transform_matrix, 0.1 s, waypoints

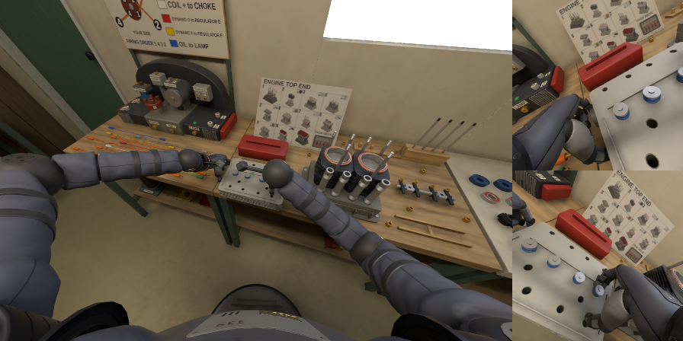R 505 -54 85, 0 0 -100, 96 -27 0, 51, tips 15 14 124, 24 79 126, 6 80 125, -10 40 66, -21 39 59. L 593 146 35, 0 -21 -98, -96 26 -5, 44, tips 15 -7 124, 15 -88 125, 6 -43 74, -10 -40 66, -21 -39 60. Base. Head 2 49. Camera 130 2 608, 65 2 -76, 3 -100 0
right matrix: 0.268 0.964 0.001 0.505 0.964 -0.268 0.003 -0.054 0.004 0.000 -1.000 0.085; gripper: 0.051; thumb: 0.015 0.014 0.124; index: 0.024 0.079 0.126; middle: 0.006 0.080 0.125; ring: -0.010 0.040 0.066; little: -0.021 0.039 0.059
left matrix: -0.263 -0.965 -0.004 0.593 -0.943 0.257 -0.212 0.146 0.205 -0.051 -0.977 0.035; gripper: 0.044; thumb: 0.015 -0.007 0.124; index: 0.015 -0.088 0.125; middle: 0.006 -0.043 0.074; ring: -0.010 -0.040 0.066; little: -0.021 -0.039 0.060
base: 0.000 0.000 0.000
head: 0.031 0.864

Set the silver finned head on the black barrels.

right matrix: 0.262 0.965 -0.007 0.500 0.965 -0.262 0.004 -0.051 0.002 -0.008 -1.000 0.085; gripper: 0.036; index: 0.022 0.073 0.125; middle: 0.008 0.074 0.124
left matrix: -0.264 -0.965 -0.004 0.590 -0.943 0.259 -0.207 0.148 0.201 -0.051 -0.978 0.035; gripper: 0.042; index: 0.015 -0.082 0.125; middle: 0.006 -0.044 0.075
base: 0.000 0.000 0.001
